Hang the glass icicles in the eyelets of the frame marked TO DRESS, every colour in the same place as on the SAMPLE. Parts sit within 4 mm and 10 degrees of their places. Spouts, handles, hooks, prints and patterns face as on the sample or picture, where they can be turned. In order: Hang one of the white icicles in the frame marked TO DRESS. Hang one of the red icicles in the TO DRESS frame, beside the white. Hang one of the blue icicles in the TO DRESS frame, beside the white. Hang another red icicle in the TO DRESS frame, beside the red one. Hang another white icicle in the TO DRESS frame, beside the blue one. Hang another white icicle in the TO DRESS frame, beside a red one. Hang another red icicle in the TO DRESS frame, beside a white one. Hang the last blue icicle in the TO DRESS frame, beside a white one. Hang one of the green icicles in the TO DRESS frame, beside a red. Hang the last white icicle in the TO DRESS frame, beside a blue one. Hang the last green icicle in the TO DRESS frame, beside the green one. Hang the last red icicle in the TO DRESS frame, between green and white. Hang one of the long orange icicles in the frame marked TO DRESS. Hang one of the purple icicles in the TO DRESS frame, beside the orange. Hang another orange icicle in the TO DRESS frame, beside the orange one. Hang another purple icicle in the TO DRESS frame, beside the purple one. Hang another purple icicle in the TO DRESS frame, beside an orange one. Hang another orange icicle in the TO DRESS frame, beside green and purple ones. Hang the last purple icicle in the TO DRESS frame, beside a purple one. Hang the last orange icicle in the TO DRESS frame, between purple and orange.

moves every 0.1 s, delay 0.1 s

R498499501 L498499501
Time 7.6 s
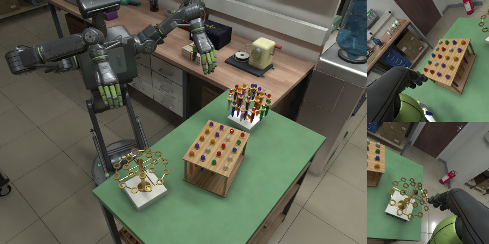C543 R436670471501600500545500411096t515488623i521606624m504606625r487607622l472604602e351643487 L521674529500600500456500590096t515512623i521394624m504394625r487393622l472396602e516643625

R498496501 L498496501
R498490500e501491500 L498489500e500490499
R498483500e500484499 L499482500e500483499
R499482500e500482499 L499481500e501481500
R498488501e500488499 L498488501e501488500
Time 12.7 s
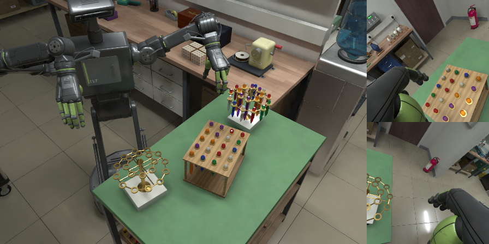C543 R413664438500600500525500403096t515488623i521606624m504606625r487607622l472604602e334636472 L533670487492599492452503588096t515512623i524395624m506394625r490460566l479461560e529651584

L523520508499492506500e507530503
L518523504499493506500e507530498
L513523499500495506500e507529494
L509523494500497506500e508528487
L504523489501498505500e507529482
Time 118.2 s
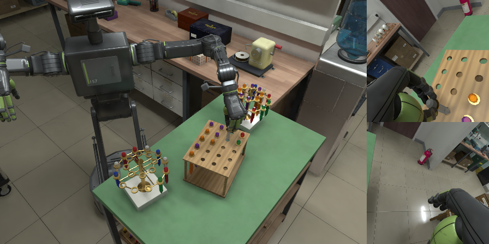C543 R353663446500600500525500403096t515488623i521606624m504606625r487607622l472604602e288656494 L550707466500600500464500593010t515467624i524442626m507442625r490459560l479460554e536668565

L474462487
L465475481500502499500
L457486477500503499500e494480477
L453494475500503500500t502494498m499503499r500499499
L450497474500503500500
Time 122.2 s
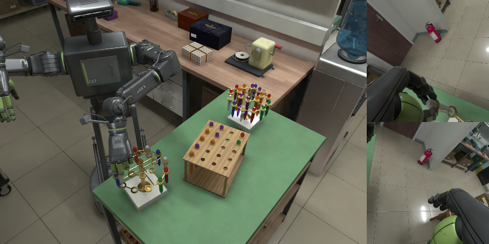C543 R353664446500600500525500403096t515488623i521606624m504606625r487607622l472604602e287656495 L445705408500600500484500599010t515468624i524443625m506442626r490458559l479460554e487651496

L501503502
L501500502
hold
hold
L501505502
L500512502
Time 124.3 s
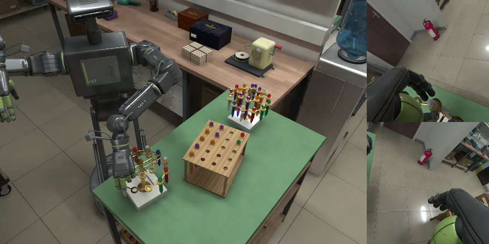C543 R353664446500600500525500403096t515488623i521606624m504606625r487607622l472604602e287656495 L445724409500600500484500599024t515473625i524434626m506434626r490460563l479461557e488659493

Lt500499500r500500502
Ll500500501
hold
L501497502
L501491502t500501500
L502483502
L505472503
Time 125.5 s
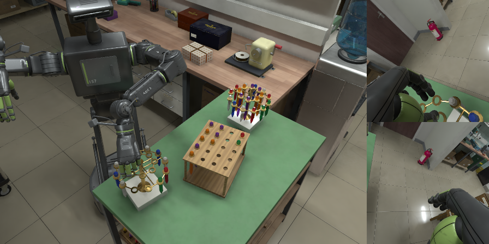C543 R352664446501600500525500403096t515488623i521606624m504606625r487607622l472604602e287656495 L453709412500600500481500598023t515473625i524434626m506434626r490460566l479461559e494651499

L551499524501496501500e534499527
L550499524501495501500
L549499525500495500500
L549499525500496500500
L550500524500496500500
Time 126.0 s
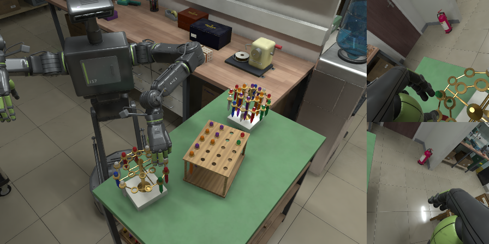C543 R353664446500600500525500403096t515488623i521606624m504606625r487607622l472604602e287656495 L479708424500600500473500596023t515473625i524434626m506434626r490460566l479461559e513651515

L550500524500495500500e522505530
L550500524501495500500e520505531
L549499524501496500500e518507530
L549499524500496500500e516507530
L549499523500495500500
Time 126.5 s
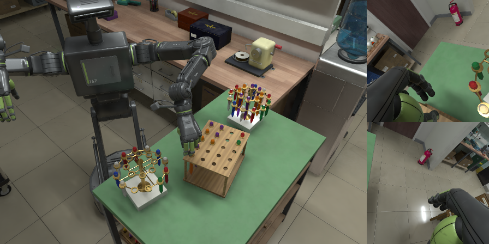C543 R353663446500600500525500403096t515488623i521606624m504606625r487607622l472604602e287656495 L506708436500600500465500594023t515473625i524434626m506434626r490460566l479461559e526655532

L549499524500495500500
L549499524500495500500
L549499523500496499500
L549500523500496499500
L548504523500495500500e505507520
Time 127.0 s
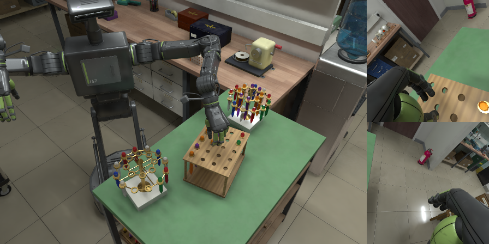C543 R353663446500600500525500403096t515488623i521606624m504606625r487607622l472604602e287656495 L534708448500600500457500590023t515473625i524434626m506434626r490460566l479461559e533661547

L547509523500495500500
L542516521500496500500
L536523518500497500500
L526519512500498499500
L515512508500498499500
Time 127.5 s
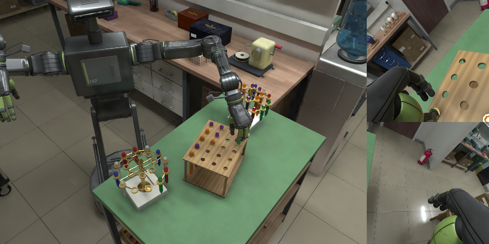C543 R353663446500600500525500403096t515488623i521606624m504606625r487607622l472604602e287656495 L558716459499600500450500587023t515473625i524434626m506434626r490460566l479461559e535666557

L506505504
hold
hold
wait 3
L498498501
L497498500
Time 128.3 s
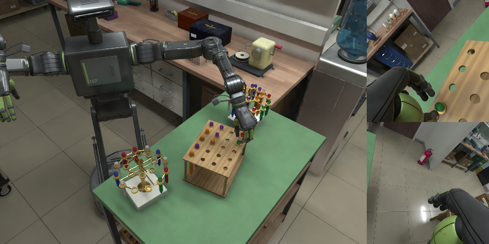C543 R353663446500600500525500403096t515488623i521606624m504606625r487607622l472604602e287656494 L562719461500600500449500586023t515473625i524434626m506434626r490460566l479461559e535668558

hold
hold
hold
L498502501
L498507501
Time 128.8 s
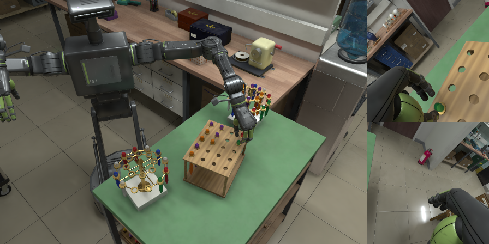C543 R353663446500600500525500403096t515488623i521606624m504606625r487607622l472604602e287656494 L562719461500600500449500586023t515473625i524434626m506434626r490460566l479461559e535668557

L498511502
L498512502t500494500i500506500m500506500
L499509501
L499506501t500494500i500506500m500506500
L499503501t500494500i500506500m500506500
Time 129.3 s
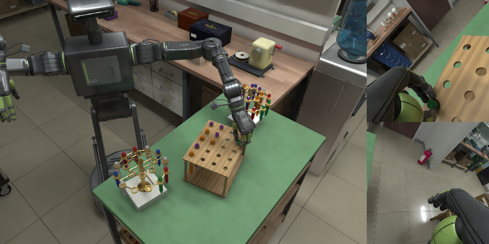C543 R353663446500600500525500403096t515488623i521606624m504606625r487607622l472604602e287656494 L561725461500600500449500586014t515468625i524439626m506439626r490460566l479461559e536669558

Lt500497500i500506500m500506500
Lt500497499i500502499m500501499
Lt501492497i499503498m500502498r500500499l500499499
L500500501t501491497i499502498m500501498r500500497l501499498
Lt501491498i499504499m500503499l501500497
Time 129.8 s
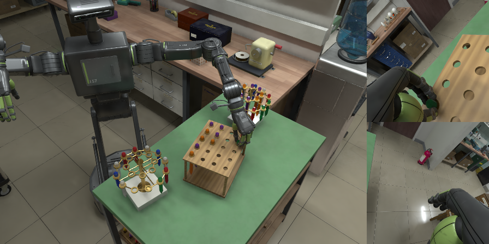C543 R353663446500600500525500403096t515488623i521606624m504606625r487607622l472604602e287656494 L561726461500600500449500586010t515467625i524442625m506442625r490459565l479461559e536669557

Lm500504499r500500497l501500497
hold
L499495501r500500497l500499498
L499487501
L499473501
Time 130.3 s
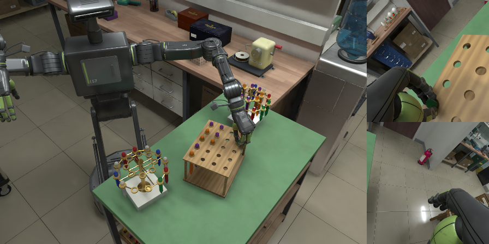C543 R353663446500600500525500403096t515488623i521606624m504606625r487607622l472604602e287656494 L561725461500600500449500586010t515466625i524442626m506442626r490460561l479460555e536669558

L499458501r500499499l500499499e498487501
L497449500
L493447498500501500500
L486455494500503500500
L479467488500504500500
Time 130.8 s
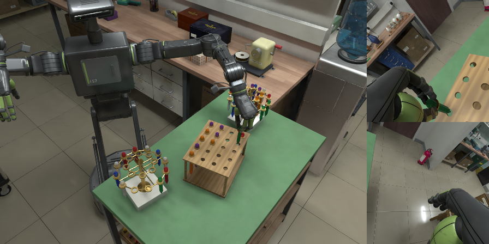C543 R353663446500600500525500403096t515488623i521606624m504606625r487607622l472604602e287656495 L560702460500600500450500586010t515466625i524442626m506442626r490459559l479459554e535664557

L471480482500506500500
L462490476500508500500e494487482
L455496473500509500500
L452497472500509500500
L452499472500509500500
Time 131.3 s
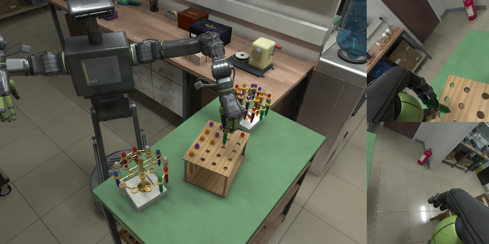C543 R353664446500600500525500403096t515488623i521606624m504606625r487607622l472604602e288656494 L541695448500600500462500592010t515466625i524442626m506442626r490459559l479459554e532657549

L451498471500509500500
L452499471500509500500e487490470
L453498471499510500500e485490470
L453498472499510500500e483492469
L452498472500509500500e481495468
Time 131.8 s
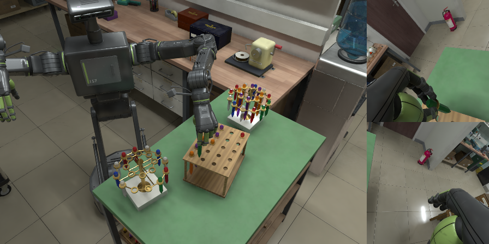C543 R353664446500600500525500403096t515488623i521606624m504606625r487607622l472604602e287656495 L515695432500600500479500598010t515466625i524442626m506442626r490459559l479459554e526652533

L452498472500509500500e479496467
L452499471500510500500e476497466
L453498471499510500500e474499466
L453498471499509500500e471500467
L456500473499509500500e470503468
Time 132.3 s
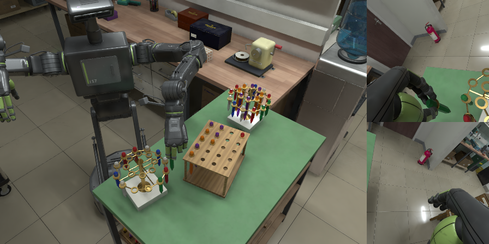C543 R353664446500600500525500403096t515488623i521606624m504606625r487607622l472604602e287656495 L489695416500600500497500600010t515466625i524442626m506442626r490459559l479459554e513650516

L460503476499508500500e471505471
L467508481500506500500
L475512485500505500500
L485514491499503500500
L494511497499502501500
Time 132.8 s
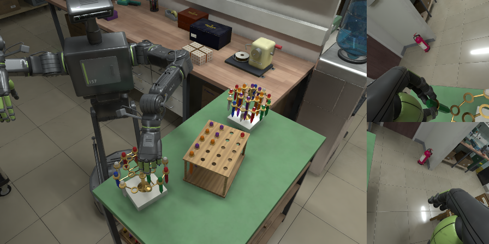C543 R352664446500600500525500403096t515488623i521606624m504606625r487607622l472604602e287656495 L470700405500600501509499600010t515466625i524442626m506442626r490459559l479459554e499653502

L498506501
hold
hold
hold
hold
L501499501
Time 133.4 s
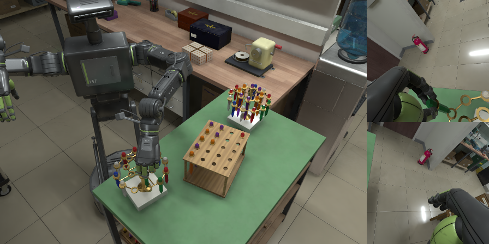C543 R353664446500600500525500403096t515488623i521606624m504606625r487607622l472604602e287656495 L469702404500600500510500599010t515466625i524442626m506442626r490459559l479459554e499655500

hold
L502500502
L502501503
L502502503
L502502503
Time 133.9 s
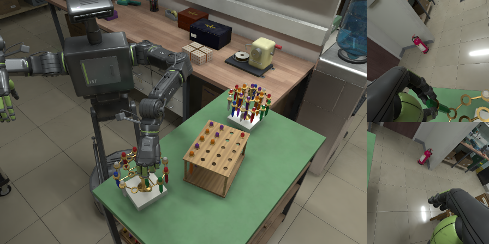C543 R353664446500600500525500403096t515488623i521606624m504606625r487607622l472604602e287656495 L469703404499600500510500599010t515466625i524442626m506442626r490459559l479459554e499655501

L502502502
L502504502
L501507502
L501512502
L501516502
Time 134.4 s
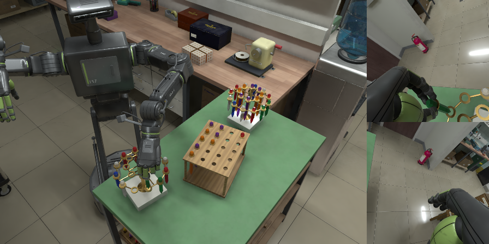C543 R353664446500600500525500403096t515488623i521606624m504606625r487607622l472604602e287656495 L469705405499600500510500599010t515466625i524442626m506442626r490459559l479459554e500657501

L501521502e501507498
L502527502
L502528501
L501526502
L500518502
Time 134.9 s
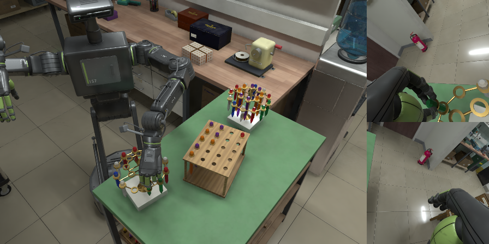C543 R353664446500600500525500403096t515488623i521606624m504606625r487607622l472604602e287656495 L470718405499600500510500599010t515466625i524442626m506442626r490459559l479459554e501662500

L501511502
L501505501t500496499i500502499m500502499
Lt499500500i500501500m500501500
Lt500502500i500498500m500498500
Lt500504500i500495500m500495500
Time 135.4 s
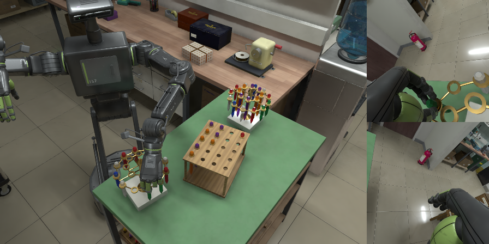C543 R353664446500600500525500403096t515488623i521606624m504606625r487607622l472604602e287656495 L470725405499600500510500599011t515467625i524441626m506441626r490459559l479459554e501665500

Lt500506499i500491499m500492499r500500502l500500501
Li500493500m500494500r500501503l500500502
Lt500502500i500497500m500497500r500502503l500500503
Lr500501503
hold
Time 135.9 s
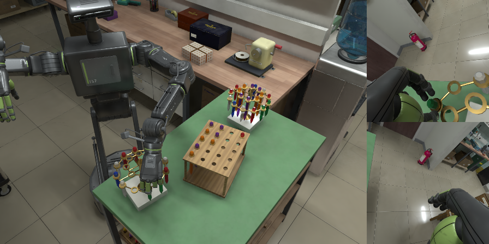C543 R353664446500600500525500403096t515488623i521606624m504606625r487607622l472604602e287656495 L470724405499600500510500599024t514473625i524433626m506434626r490460562l478459556e501665500

Lr500500502l500500502
Lr500500502
hold
Ll501502502
hold
L501499502l500501501
L502499503
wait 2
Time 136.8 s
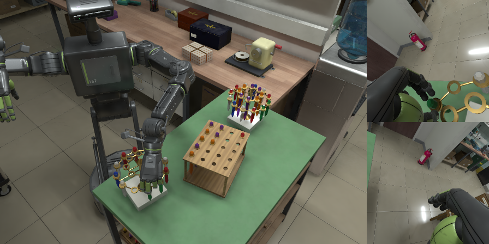C543 R353664446500600500525500403096t515488623i521606624m504606625r487607622l472604602e287656495 L470725405499600500510500599024t515473625i524434626m506434626r490460566l479461560e502665500

hold
L501491501
L501483502
L503476504500499500500
L508475508500498499500e503486506
